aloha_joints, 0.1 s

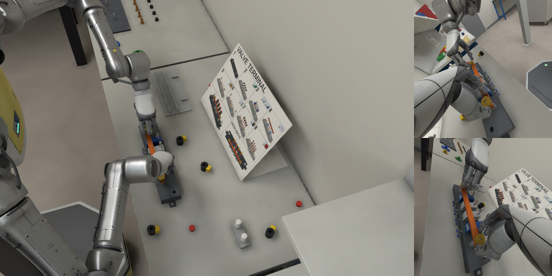R joints 20 44 -54 128 27 -64 24, 475 -109 93, 0 0 -100, 67 74 0, 31, tips 15 27 134, 25 74 136, 7 74 135, -11 43 71. L joints 57 57 -88 121 74 -34 -19, 475 110 94, 0 0 -100, 3 100 0, 30, tips 15 -28 134, 26 -74 135, 7 -74 135, -11 -43 71. Torso joints 840. Base. Camera 380 -796 1221, 21 56 -80, 95 -32 2
[1.001, 0.996, -1.534, 2.108, 1.283, -0.594, -0.332, 0.29, 0.015, -0.028, 0.134, 0.026, -0.074, 0.135, 0.007, -0.074, 0.135, -0.011, -0.043, 0.071, 0.348, 0.763, -0.938, 2.226, 0.472, -1.109, 0.415, 0.30, 0.015, 0.027, 0.134, 0.025, 0.074, 0.136, 0.007, 0.074, 0.135, -0.011, 0.043, 0.071, 0.840, 0.000, 0.000, 0.000]

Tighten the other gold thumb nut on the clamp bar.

[0.997, 0.999, -1.533, 2.109, 1.279, -0.588, -0.336, 0.29, 0.015, -0.028, 0.134, 0.026, -0.074, 0.135, 0.007, -0.074, 0.135, -0.011, -0.043, 0.071, 0.348, 0.762, -0.938, 2.226, 0.471, -1.109, 0.415, 0.29, 0.015, 0.028, 0.134, 0.025, 0.074, 0.135, 0.007, 0.073, 0.135, -0.011, 0.043, 0.072, 0.840, 0.000, 0.000, 0.000]
